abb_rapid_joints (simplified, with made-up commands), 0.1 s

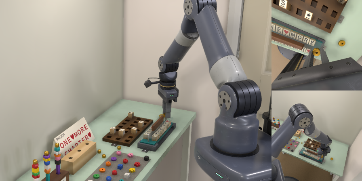R joints 89 51 88 -1 42 100, 66 -464 68, -1 0 -100, -15 -99 0, 24. Torso joints 532. Base. Camera 940 1095 836, -40 -85 -35, -91 42 2
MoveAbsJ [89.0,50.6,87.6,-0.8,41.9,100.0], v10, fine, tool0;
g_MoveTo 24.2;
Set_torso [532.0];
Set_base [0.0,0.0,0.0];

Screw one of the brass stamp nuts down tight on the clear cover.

MoveAbsJ [89.0,50.5,87.9,-0.4,41.2,129.1], v20, fine, tool0;
g_MoveTo 0.0;
Set_base [0.2,0.2,0.0];
